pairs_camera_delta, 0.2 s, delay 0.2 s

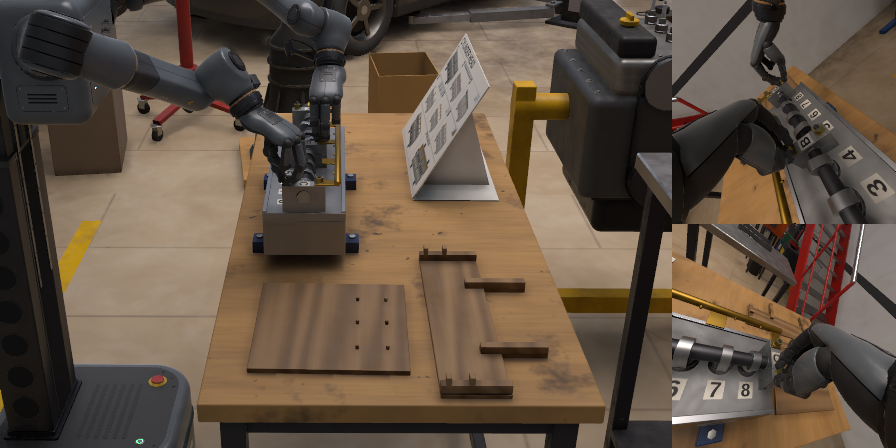R -91 -90 1699, 7 91 42, 89 14 -44, 4, tips 17 37 123, 24 57 124, 6 57 124, -14 42 56. L -31 -187 1882, 1 92 39, 4 -39 92, 4, tips 17 -36 122, 24 -57 124, 6 -57 124, -14 -43 56. Base. Camera 865, 0 -89 -45

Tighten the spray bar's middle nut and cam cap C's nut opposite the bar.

R: position x=+3 y=+0 z=+1 rotation rx=+0.1 ry=+36.3 rz=+18.2 grip=-4 thumb thumb_x=+4 thumb_y=+13 thumb_z=-5 index index_x=-1 index_y=-6 index_z=-2 middle middle_x=+0 middle_y=-6 middle_z=-3 ring ring_x=+0 ring_y=+0 ring_z=+1 | L: position x=+3 y=-1 z=+1 rotation rx=+0.0 ry=+36.3 rz=+18.2 grip=-4 thumb thumb_x=+0 thumb_y=-14 thumb_z=-5 index index_x=-1 index_y=+8 index_z=-3 middle middle_x=+0 middle_y=+8 middle_z=-4 ring ring_x=+0 ring_y=+0 ring_z=+0 | base forward=+0 left=+0 turn_left=+0.0
